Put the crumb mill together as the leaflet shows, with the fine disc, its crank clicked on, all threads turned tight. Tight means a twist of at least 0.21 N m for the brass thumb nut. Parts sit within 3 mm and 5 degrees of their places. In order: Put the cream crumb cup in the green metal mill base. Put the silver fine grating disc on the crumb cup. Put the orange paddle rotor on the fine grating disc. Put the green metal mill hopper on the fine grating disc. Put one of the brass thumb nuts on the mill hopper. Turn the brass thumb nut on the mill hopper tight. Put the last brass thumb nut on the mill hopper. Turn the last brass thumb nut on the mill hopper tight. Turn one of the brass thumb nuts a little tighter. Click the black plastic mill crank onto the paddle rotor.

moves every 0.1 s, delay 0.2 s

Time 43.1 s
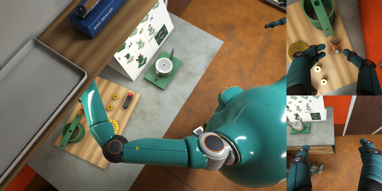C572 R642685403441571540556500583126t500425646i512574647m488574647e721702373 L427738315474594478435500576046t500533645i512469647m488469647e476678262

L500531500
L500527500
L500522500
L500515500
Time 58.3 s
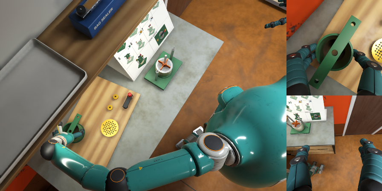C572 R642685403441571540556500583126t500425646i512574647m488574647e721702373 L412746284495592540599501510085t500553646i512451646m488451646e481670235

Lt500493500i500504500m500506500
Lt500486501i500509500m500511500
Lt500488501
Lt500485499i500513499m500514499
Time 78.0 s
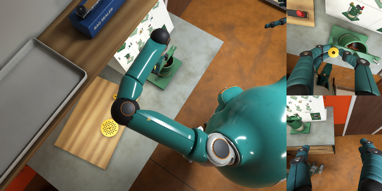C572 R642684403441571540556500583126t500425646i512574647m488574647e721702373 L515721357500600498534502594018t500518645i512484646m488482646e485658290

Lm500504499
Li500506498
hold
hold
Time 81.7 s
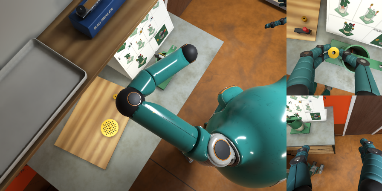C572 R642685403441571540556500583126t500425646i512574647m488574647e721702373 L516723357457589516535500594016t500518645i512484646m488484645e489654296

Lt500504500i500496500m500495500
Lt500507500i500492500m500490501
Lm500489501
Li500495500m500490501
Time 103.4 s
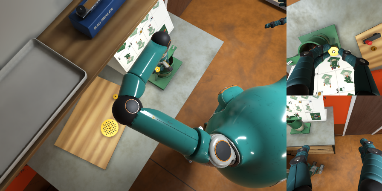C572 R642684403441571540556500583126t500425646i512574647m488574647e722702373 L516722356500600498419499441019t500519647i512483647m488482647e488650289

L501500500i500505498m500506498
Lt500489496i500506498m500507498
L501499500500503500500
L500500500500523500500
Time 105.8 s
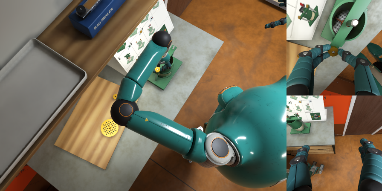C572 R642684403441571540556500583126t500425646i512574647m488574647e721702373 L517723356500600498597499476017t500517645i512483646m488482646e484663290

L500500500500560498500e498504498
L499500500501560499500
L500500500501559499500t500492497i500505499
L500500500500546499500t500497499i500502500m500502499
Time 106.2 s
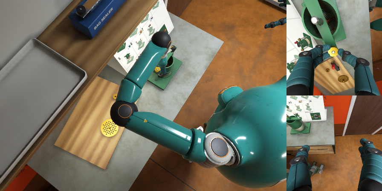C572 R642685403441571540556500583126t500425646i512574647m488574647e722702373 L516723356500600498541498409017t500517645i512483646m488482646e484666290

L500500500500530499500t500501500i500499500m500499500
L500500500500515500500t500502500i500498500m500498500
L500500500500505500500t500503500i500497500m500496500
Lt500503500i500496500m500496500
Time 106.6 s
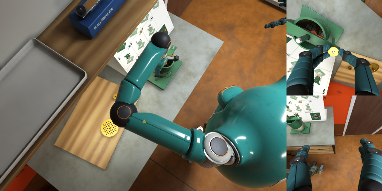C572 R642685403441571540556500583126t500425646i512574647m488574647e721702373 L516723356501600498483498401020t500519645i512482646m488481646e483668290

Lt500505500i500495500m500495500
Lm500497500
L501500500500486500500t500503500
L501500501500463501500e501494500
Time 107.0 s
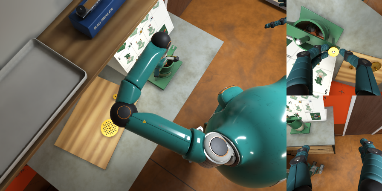C572 R642685403441571540556500583126t500425646i512574647m488574647e722702373 L516723356500600498481498402029t500523645i512478646m488476646e483668290

L501500501499446501500
L501500501499440501500
L501500501500440501500e501494500
L500499501500440501500
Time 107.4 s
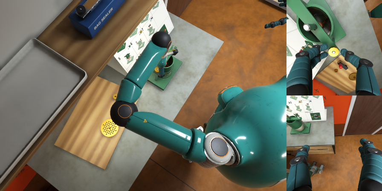C572 R642685403441571540556500583126t500425646i512574647m488574647e721702373 L517723356500600497538497408032t500525645i512476646m488476646e484666290

L500500501500439501500
L499500501500440501500
L499500501500439501500e502492500
L499500501500440501500
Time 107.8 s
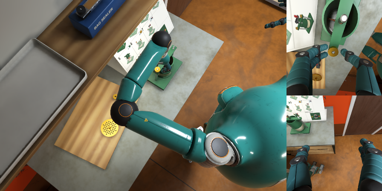C572 R642685403441571540556500583126t500425646i512574647m488574647e721702373 L517723357500600498596499473032t500525645i512476646m488476646e484664290

L500500501500440501500
L499500501499440501500
L498500501499439501500e502492500
L499500500500440501500
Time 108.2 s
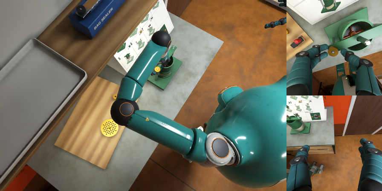C572 R642685403441571540556500583126t500425646i512574647m488574647e721702373 L516723357500600498581501558032t500525645i512476646m488476646e485662290

L499499499500439501500
L499500499500439501500
L499500500500440501500e502492499
L500500500499440501500
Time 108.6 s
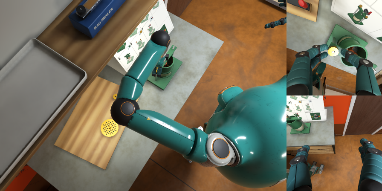C572 R642685403441571540556500583126t500425646i512574647m488574647e721702373 L516723357501600498504502600032t500525645i512476646m488476646e485659290

L500500499499440501500
L500500499500440501500
L500500498500440501500e502492498
L500500498499439501500
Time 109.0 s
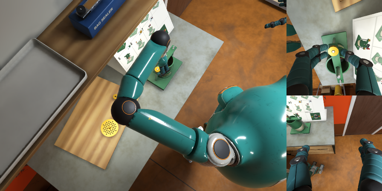C572 R642685403441571540556500583126t500425646i512574647m488574647e721702373 L516723357501600498425502566032t500525645i512476646m488476646e486656290

L500500499500439501500
L501500499500440501500e503491499
L501499499500449501500t500492500i500507500m500508500
L501500500500464501500t500488500i500511500m500511500
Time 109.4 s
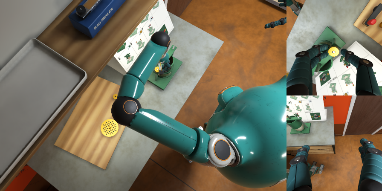C572 R642685403441571540556500583126t500425646i512574647m488574647e721702373 L516723356500600498402500482032t500525645i512476646m488476646e487653289

L500501500499479500500t500492500i500507500m500508500
Lt500497499i500501500m500501500
L500500500500498500500t500494497i500502499m500503498
hold
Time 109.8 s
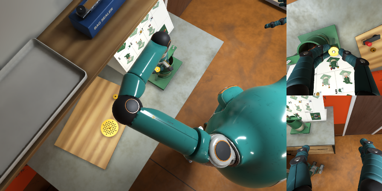C572 R642685403441571540556500583126t500425646i512574647m488574647e722702373 L516723356500600498420499440019t500519646i512483647m488482647e488650289

L501500500t500492497i500505498m500507498
hold
L500500500500514499500
L500500500500538499500
L500500501500554499500t500491497i500505499e498505500
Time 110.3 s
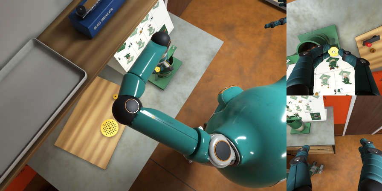C572 R642685403441571540556500583126t500425646i512574647m488574647e722702373 L516723356500600498421499439018t500518645i512483646m488482646e488650289

L500500501500559499500t500490497i500506499m500507498
L500500501501560499500t500489496i500507498
L500501501501561499500m500508498
L500501501500561499500m500508497
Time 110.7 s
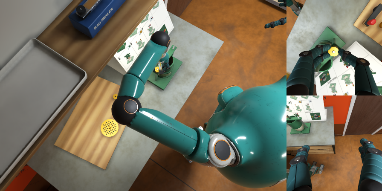C572 R642684403441571540556500583126t500425646i512574647m488574647e722702373 L516723356501600497400501504018t500518645i512483646m488482646e487653289

L500500501500560499500e499505502
L500501501500560499500
L500501501501560499500
L501501501501561499500
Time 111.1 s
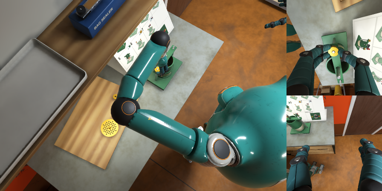C572 R642685403441571540556500583126t500425646i512574647m488574647e722702373 L516723357501600498441502581017t500518645i512484646m488482646e486656290

L501501501500561499500e499505501
L501501501500560499500
L501501500500560499500
L501501500501560499500
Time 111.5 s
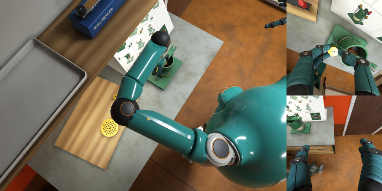C572 R642684403441571540556500583126t500425646i512574647m488574647e721702373 L516723357501600498527502596017t500517645i512483646m488482646e485659290

L500501500501560499500e499505500
L500501500500560499500
L500500500500560499500
L500500500500560499500
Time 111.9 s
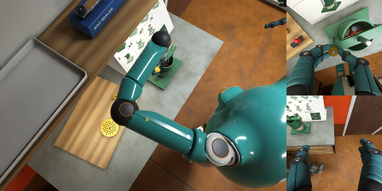C572 R642684403441571540556500583126t500425646i512574647m488574647e722702373 L516723357500600498592500539017t500517645i512483646m488482646e484662290

L500501500501560499500e499504500
L500500500501560499500
L500500500500560499500
L500500500500561499500
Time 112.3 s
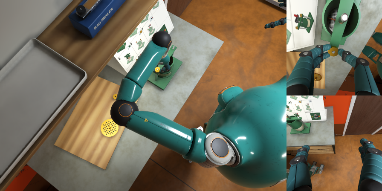C572 R642685403441571540556500583126t500425646i512574647m488574647e722702373 L517723356500600498588499452017t500517645i512484646m488482646e484664290

L500500500500561498500e499504499
L500500500500551499500t500495498i500504499m500504499
L500500500500536499500t500499500i500500501m500500501
L500500500500520500500t500501500i500498500m500498500
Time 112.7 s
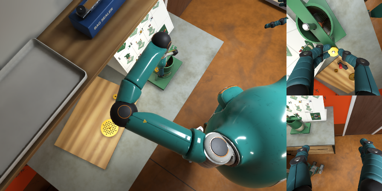C572 R642684403441571540556500583126t500425646i512574647m488574647e721702373 L516723356500600498517498401017t500517645i512484646m488482646e483667290

L500500500500508500500t500502500i500497500m500497500
Lt500503499i500496499m500496499
Lt500506500i500495500m500495500
Li500495500
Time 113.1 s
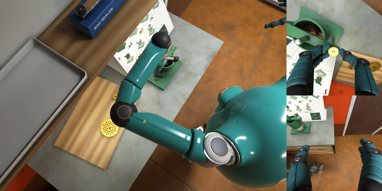C572 R642685403441571540556500583126t500425646i512574647m488574647e722702373 L516723356500600498482498402022t500520646i512482646m488480647e483668290

hold
L500497500m500499500
L500489500
L497483499500498500500t500503500i500497500m500497500
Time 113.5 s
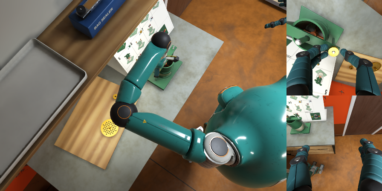C572 R642685403441571540556500583126t500425646i512574647m488574647e722702373 L516723356500600498482498402032t500525645i512476646m488476646e483668290

L489487495501492501500
L480496491503483502500m500498500
L473504488506474504500
L469509486509468505500e491497466
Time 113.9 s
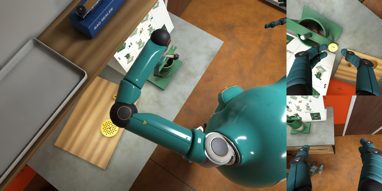C572 R642685403441571540556500583126t500425646i512574647m488574647e722702373 L514718355500600499487499401036t500527646i512474646m488474647e483665288

L469512486512465505500
L472512486513464504500
L473513487513464502500
L474512488513463500500
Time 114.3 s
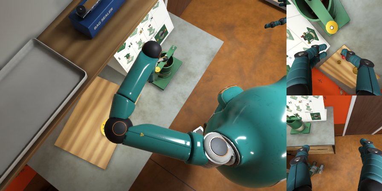C572 R642684403441571540556500583126t500425646i512574647m488574647e722702373 L502721350491599510531512406038t500528646i512473646m488473647e479664274

L474513489511463497500
L474513489508463494500
L474514490505462492500
L474514490502463490500e500501493
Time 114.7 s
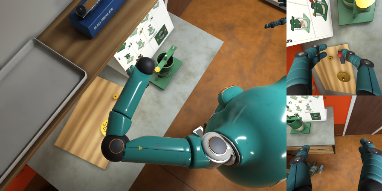C572 R642685403441571540556500583126t500425646i512574647m488574647e722702373 L490727345483596520575526439038t500528646i512473646m488473647e478666262

L474515490499464488500
L473515490496463488500
L472517490494463488500
L472519490493465489500
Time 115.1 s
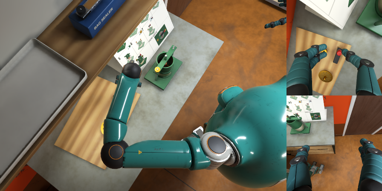C572 R642685403441571540556500583126t500425646i512574647m488574647e722702373 L479733340487598515598515490038t500528646i512473646m488473647e478668257

L472521489493467492500
L476521490494472495500
L484519494497483498500
L492516497499493500500
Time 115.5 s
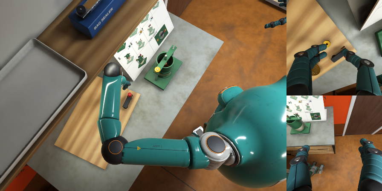C572 R642685403441571540556500583126t500425646i512574647m488574647e721702373 L467741335498600501591501541038t500528646i512473646m488473647e477672261

L497508499500498501500
L500502500
hold
L501500500500500500500
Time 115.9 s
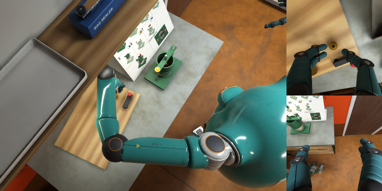C572 R642685403441571540556500583126t500425646i512574647m488574647e722702373 L462747333501600498583501556038t500528646i512473646m488473647e477675262

hold
L500500500
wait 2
L499510500
L499520500
L499522500
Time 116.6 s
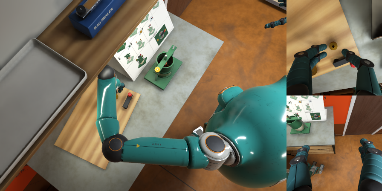C572 R642685403441571540556500583126t500425646i512574647m488574647e721702373 L462747333500600498583501556038t500528646i512473646m488473647e477675262

L499517500
L499510500
hold
hold
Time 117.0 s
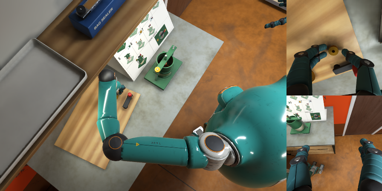C572 R642685403441571540556500583126t500425646i512574647m488574647e721702373 L462755333500600498583501556038t500528646i512473646m488473647e476679263

Lt500496500i500504500m500504500
Lt500488500i500511500m500512500
Lt500488500i500511500m500512500
Lt500492500m500508500
Lt500497499i500501500m500502499
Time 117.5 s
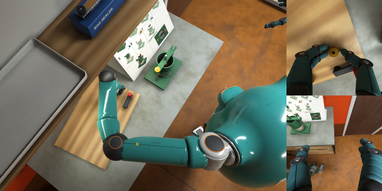C572 R642685403441571540556500583126t500425646i512574647m488574647e721702373 L462756333500600498583501556030t500524646i512477646m488477647e476679264

Lt500493496i500502498m500505497
Lt500490495i500505497m500508496
Lt500491496m500509497
Lt500491497i500506498m500511497
